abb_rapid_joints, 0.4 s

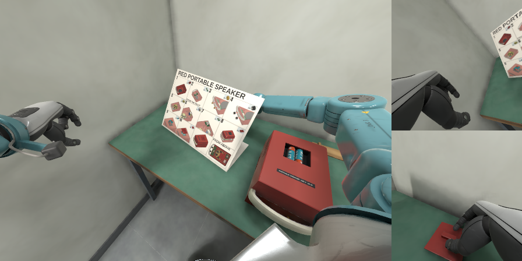R joints 89 68 -99 74 53 -24 99, 659 -511 29, 46 37 -81, 62 -78 0, 12, tips 15 28 125, 15 66 125, 6 43 74. L joints 85 41 -58 129 35 -87 61, 559 117 241, 41 -9 -91, -89 19 -42, 23, tips 15 -20 124, 15 -73 125, 6 -43 74. Torso joints 204. Base. Head -29 43. Camera 186 -40 482, 64 -35 -68, -48 -88 0
T_ROB_R: MoveAbsJ [89.0,67.6,-99.0,73.7,52.6,-24.4,99.3], vmax, fine, tool0;
T_ROB_R: g_MoveTo 12.3;
T_ROB_R: Set_thumb [14.7,27.7,124.5];
T_ROB_R: Set_index [15.2,66.5,125.4];
T_ROB_R: Set_middle [6.4,43.4,74.0];
T_ROB_L: MoveAbsJ [85.0,40.9,-58.1,128.7,34.6,-86.5,60.8], vmax, fine, tool0;
T_ROB_L: g_MoveTo 23.4;
T_ROB_L: Set_thumb [15.4,-20.0,124.1];
T_ROB_L: Set_index [15.3,-73.4,125.3];
T_ROB_L: Set_middle [6.5,-43.4,74.3];
Set_torso [204.1];
Set_base [0.0,0.0,0.0];
Set_head [-28.6,43.0];

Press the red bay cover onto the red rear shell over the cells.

T_ROB_R: MoveAbsJ [87.5,65.2,-98.6,71.0,51.5,-23.5,100.6], vmax, fine, tool0;
T_ROB_R: g_MoveTo 12.5;
T_ROB_R: Set_thumb [14.3,27.1,124.5];
T_ROB_R: Set_index [15.0,66.1,125.3];
T_ROB_R: Set_middle [6.3,42.7,73.3];
T_ROB_L: MoveAbsJ [85.0,40.9,-58.2,128.5,34.6,-86.4,60.8], vmax, fine, tool0;
T_ROB_L: g_MoveTo 23.1;
T_ROB_L: Set_thumb [15.2,-20.2,124.1];
T_ROB_L: Set_index [14.5,-73.4,125.2];
T_ROB_L: Set_middle [6.5,-43.5,74.4];
Set_base [-0.1,0.1,0.0];
